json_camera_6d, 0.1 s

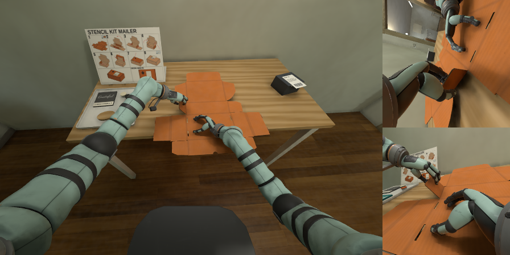R 22 -12 674, -85 22 49, 6 -86 50, 59, tips 14 4 105, 18 75 106, 5 76 105. L -57 -128 703, 13 17 98, -99 5 12, 20, tips 13 -23 104, 18 -55 105, 4 -56 105. Base. Head 0 46. Camera 1337, 0 -58 -81
{"right": {"position": [0.022, -0.012, 0.674], "rotation": [-0.531, -0.452, -0.717, 0.061, -0.864, 0.499], "gripper": 0.059, "thumb": [0.014, 0.004, 0.105], "index": [0.018, 0.075, 0.106], "middle": [0.005, 0.076, 0.105]}, "left": {"position": [-0.057, -0.128, 0.703], "rotation": [0.033, 0.984, -0.175, -0.991, 0.055, 0.124], "gripper": 0.020, "thumb": [0.013, -0.023, 0.104], "index": [0.018, -0.055, 0.105], "middle": [0.004, -0.056, 0.105]}, "base": [0.000, 0.000, 0.000], "head": [-0.001, 0.802]}

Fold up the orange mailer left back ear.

{"right": {"position": [0.022, -0.006, 0.682], "rotation": [-0.540, -0.460, -0.704, 0.056, -0.855, 0.516], "gripper": 0.062, "thumb": [0.004, 0.001, 0.104], "index": [0.018, 0.076, 0.106], "middle": [-0.003, 0.075, 0.106]}, "left": {"position": [-0.057, -0.128, 0.705], "rotation": [0.034, 0.984, -0.176, -0.991, 0.056, 0.122], "gripper": 0.020, "thumb": [0.013, -0.026, 0.104], "index": [0.018, -0.052, 0.105], "middle": [0.004, -0.059, 0.105]}, "base": [0.000, 0.000, 0.000], "head": [-0.001, 0.802]}
